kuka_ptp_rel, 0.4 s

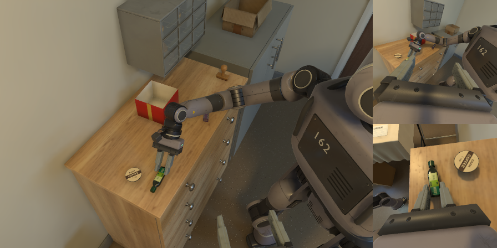R joints 33 39 -24 92 -113 75 -31, 539 -250 29, 38 48 -79, 78 -62 0, 27. L joints 60 34 -28 95 -57 84 -40, 427 99 323, -19 -94 -28, -98 19 4, 94. Torso joints 377. Camera 603 270 864, -18 -63 -75, -96 28 0

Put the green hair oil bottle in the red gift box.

R: PTP_REL {A1 2.42, A2 2.69, A3 1.18, A4 6.63, A5 -1.59, A6 4.63, A7 11.78}
R: GRIP(16.9)
L: PTP_REL {A1 0.01, A2 0.00, A3 0.00, A4 0.05, A5 -0.01, A6 -0.02, A7 0.04}
